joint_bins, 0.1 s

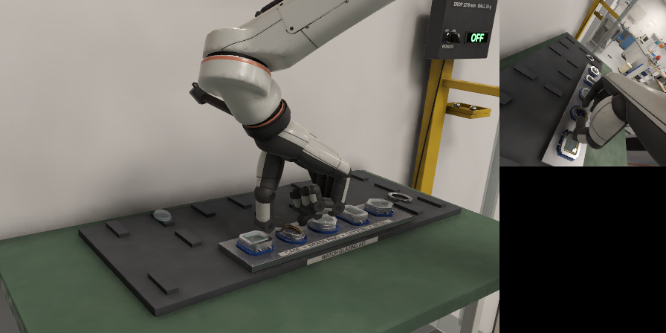R joints -58 40 85 -58 97 111, 452 405 38, 0 0 -100, 33 -94 0, 13, tips 25 42 155, 25 91 157, 9 61 105, -14 58 93, -30 56 84. Torso joints 523. Base. Camera -233 690 370, 91 -28 -30, -28 -96 5

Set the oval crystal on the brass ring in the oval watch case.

128 127 128 128 128 128 21 128 130 127 128 126 127 128 128 128 128 128 128 128 128 128 128 128 128 128
